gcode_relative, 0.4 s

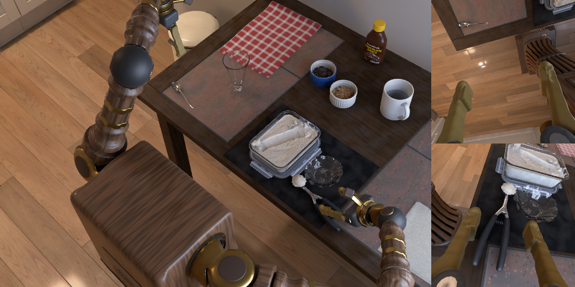R 463 -205 847, 4 84 -55, 100 -5 0, 66. L 394 353 1167, -3 0 -100, 0 -100 0, 100. Camera -266 -642 2277, 37 47 -80, 71 -70 -9

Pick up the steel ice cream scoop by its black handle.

T1 G91 G1 X0.3 Y0.3 Z-4.2
